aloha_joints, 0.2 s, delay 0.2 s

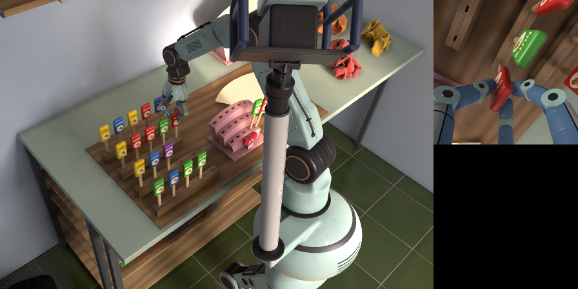R joints -7 24 101 3 46 4, 479 75 156, 1 6 -100, 100 1 1, 17, tips 0 -21 147, 12 7 147, -13 8 147. Torso joints 271. Base. Camera -436 800 1242, 48 -50 -73, -67 -74 6
[-0.125, 0.413, 1.768, 0.052, 0.807, 0.074, 0.12, 0.000, -0.021, 0.147, 0.012, 0.007, 0.147, -0.013, 0.008, 0.147, 0.271, 0.000, 0.000, 0.000]

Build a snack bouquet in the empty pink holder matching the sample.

[-0.125, 0.398, 1.763, 0.051, 0.827, 0.075, 0.04, 0.000, -0.021, 0.147, 0.003, 0.002, 0.147, -0.006, 0.004, 0.147, 0.271, 0.000, 0.000, 0.000]
